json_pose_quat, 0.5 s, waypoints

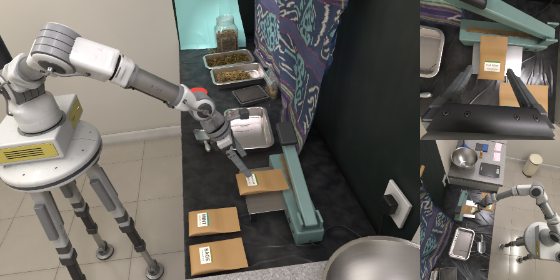R 646 -198 143, 45 0 -90, -1 -100 0, 80. Camera 545 -879 798, 1 78 -63, 99 -9 -10
{"arm": {"position": [0.646, -0.198, 0.143], "rotation": [0.002, 0.973, -0.002, 0.229], "gripper": 0.080}}

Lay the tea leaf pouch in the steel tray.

{"arm": {"position": [0.653, -0.203, 0.127], "rotation": [0.003, 0.973, 0.000, 0.229]}}
